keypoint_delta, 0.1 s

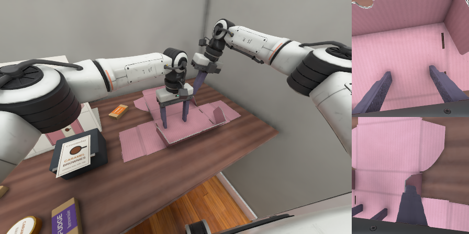R 90 305 518, -31 95 3, 90 29 32, 0. L -4 372 370, 0 100 1, -90 0 -43, 85. Base. Head -13 43. Camera 387, 0 68 73, 100 0 0

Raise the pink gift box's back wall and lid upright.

R506491506492501504549506534 L500522501496500496504500500 B500500500
